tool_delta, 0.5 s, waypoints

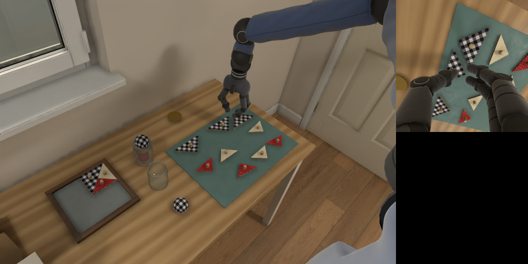R 195 834 928, 0 100 -1, 86 -1 -50, 18, tips 0 -21 177, 15 20 178, -15 19 178. Camera 1691, 4 72 69, 100 -6 0

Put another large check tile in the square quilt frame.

R552524539501501500501t500499500i500500500m500500500
